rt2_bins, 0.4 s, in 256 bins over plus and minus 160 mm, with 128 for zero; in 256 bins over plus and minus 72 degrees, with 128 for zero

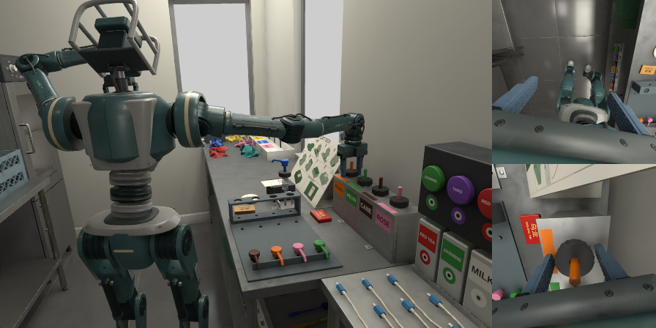R 277 -776 183, 0 1 -100, 44 -90 0, 64. L 322 144 487, 0 0 -100, 0 -100 0, 110. Base. Camera -968 -472 595, 96 9 -28, 8 -100 -5

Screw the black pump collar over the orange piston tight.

0 128 128 128 128 129 128 143 128 128 128 128 128 128 0 128 128 128
